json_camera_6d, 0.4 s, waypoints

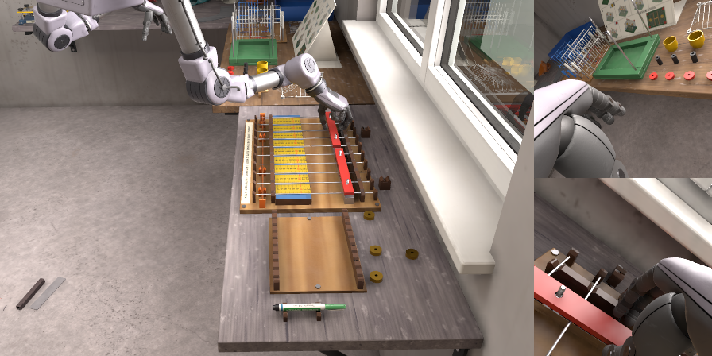R 207 -163 1573, 2 83 56, 100 -2 0, 31, tips 15 22 125, 22 69 126, 5 68 125, -12 41 59, -28 40 53. L -418 -544 1907, 1 84 53, -63 42 -65, 96, tips 15 12 123, 26 -105 124, 5 -106 125, -16 -106 122, -40 -102 103. Base. Camera 743, -1 -85 -53
{"right": {"position": [0.207, -0.163, 1.573], "rotation": [-0.008, -0.560, 0.829, 1.000, -0.018, -0.002], "gripper": 0.031, "thumb": [0.015, 0.022, 0.125], "index": [0.022, 0.069, 0.126], "middle": [0.005, 0.068, 0.125], "ring": [-0.012, 0.041, 0.059], "little": [-0.028, 0.040, 0.053]}, "left": {"position": [-0.418, -0.544, 1.907], "rotation": [0.774, 0.331, -0.540, -0.633, 0.420, -0.650], "gripper": 0.096, "thumb": [0.015, 0.012, 0.123], "index": [0.026, -0.105, 0.124], "middle": [0.005, -0.106, 0.125], "ring": [-0.016, -0.106, 0.122], "little": [-0.040, -0.102, 0.103]}, "base": [0.000, 0.000, 0.000]}

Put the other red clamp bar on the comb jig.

{"right": {"position": [0.207, -0.179, 1.563], "rotation": [-0.008, -0.559, 0.829, 1.000, -0.018, -0.002], "gripper": 0.031, "thumb": [0.015, 0.023, 0.125], "index": [0.023, 0.070, 0.126], "middle": [0.005, 0.070, 0.125], "ring": [-0.011, 0.040, 0.065], "little": [-0.027, 0.038, 0.059]}, "left": {"position": [-0.417, -0.544, 1.907], "rotation": [0.772, 0.332, -0.542, -0.636, 0.419, -0.648], "gripper": 0.096, "thumb": [0.015, 0.012, 0.123], "index": [0.026, -0.105, 0.124], "middle": [0.005, -0.106, 0.125], "ring": [-0.016, -0.106, 0.122], "little": [-0.040, -0.102, 0.103]}, "base": [0.000, 0.000, 0.000]}
